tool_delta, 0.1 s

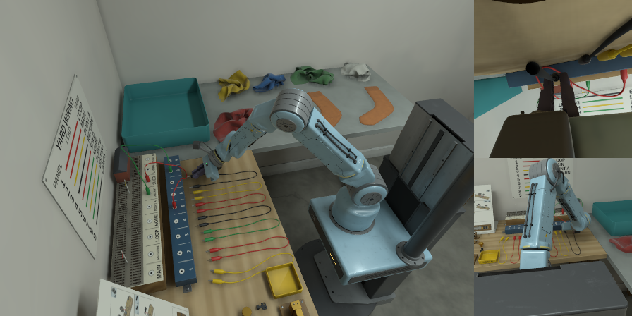R -155 834 788, -79 58 -18, 22 0 -98, 10. Base. Camera 865, 0 69 72, 100 0 0

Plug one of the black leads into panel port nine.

R475487488500514499490
